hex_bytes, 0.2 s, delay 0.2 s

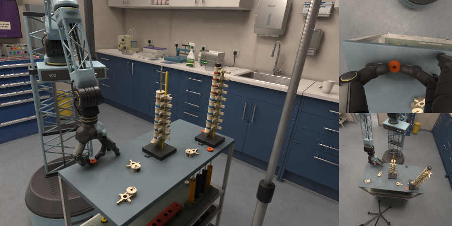R -285 544 806, 0 100 1, 61 -1 79, 24, tips 0 -27 158, 30 105 171, 0 20 160, -30 106 171. Camera 557, 2 36 93, 100 -6 0

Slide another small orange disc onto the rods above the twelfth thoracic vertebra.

804806732800800800F0A800800800800800800800800800800800800
